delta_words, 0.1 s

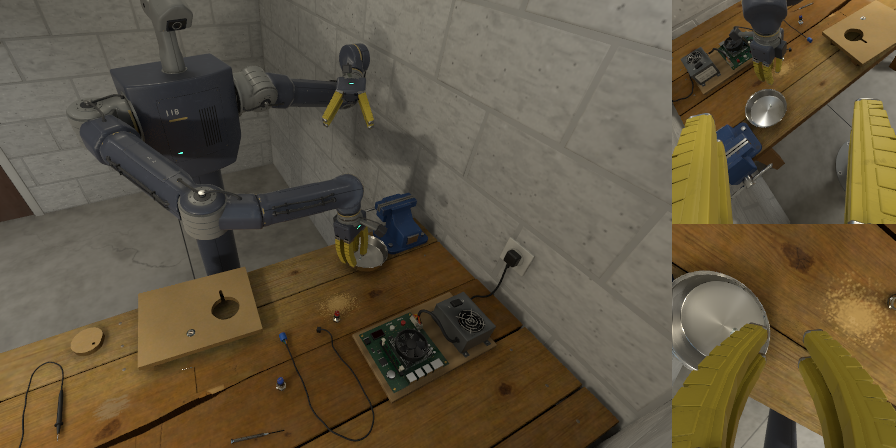R 89 776 723, 16 99 -5, -58 5 -81, 32. L 59 501 1019, -7 58 -81, -99 5 12, 110. Camera 871, 3 67 74, 100 -4 0

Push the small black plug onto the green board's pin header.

R left 12 up 3 near 50 tipnear 2 ccw 3 tipright 2 close 2 L right 0 tipaway 0
